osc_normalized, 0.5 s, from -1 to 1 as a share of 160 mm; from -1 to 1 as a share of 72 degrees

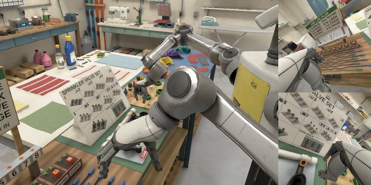R 508 -398 946, 0 0 -100, 72 -70 0, 20, tips 14 25 134, 16 76 135, 7 47 80, -11 43 72. L 560 334 1179, 0 0 -100, -100 0 0, 104, tips 9 10 133, 25 -112 135, 7 -113 135, -11 -113 131. Base. Camera 560 716 1567, -4 -89 -46, -100 4 1

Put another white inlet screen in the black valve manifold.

[-0.198, -0.712, -0.002, -0.002, 0.002, -0.059, 0.62, 0.000, 0.000, 0.000, 0.000, 0.000, 0.000, 0.000, 0.000, 0.000, 0.000, 0.000, 0.000, 0.000, -0.002, 0.001, 0.000, 0.000, 0.000, -1.00, 0.000, 0.000, 0.000, 0.000, 0.000, 0.000, 0.000, 0.000, 0.000, 0.000, 0.000, 0.000, 0.000, 0.000, 0.000]
